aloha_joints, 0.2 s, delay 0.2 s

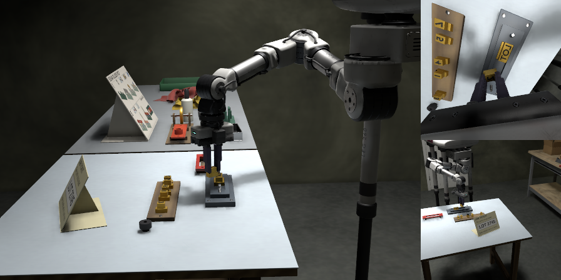R joints 97 108 -97 123 -79 75 101, 571 -241 83, 1 -1 -100, -98 -21 -1, 19. Torso joints 605. Base. Camera 1022 1054 506, -32 -92 -24, -94 33 -3
[1.691, 1.881, -1.684, 2.142, -1.376, 1.307, 1.769, 0.17, 0.605, 0.000, 0.000, 0.000]

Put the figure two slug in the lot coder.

[1.732, 1.911, -1.743, 2.174, -1.381, 1.246, 2.267, 0.00, 0.605, 0.000, 0.000, 0.000]
